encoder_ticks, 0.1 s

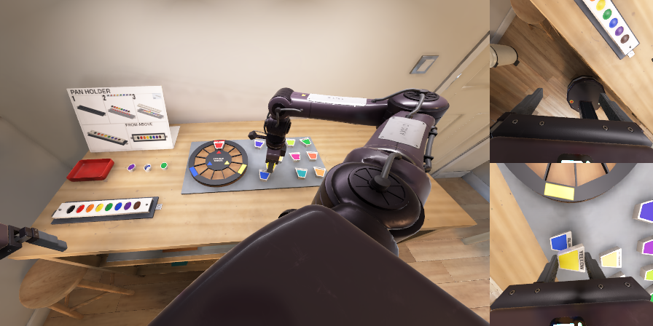R joints 86 92 -97 113 -81 -4 -104, 349 -440 76, 0 0 -100, 57 -82 0, 49. L joints 136 45 -130 111 -74 27 149, 455 235 227, 0 0 -100, 0 -100 0, 110. Torso joints 762. Base. Head -44 50. Camera 110 -55 618, 46 -44 -77, -69 -72 0
3031,3096,950,3332,1131,2005,864,49,3596,2557,565,3313,1205,2354,3742,110,762,0,0,2048,1548,2618

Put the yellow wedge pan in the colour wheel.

3019,3026,967,3307,1127,2002,1159,36,3597,2558,565,3315,1205,2354,3743,110,762,0,0,2048,1549,2618
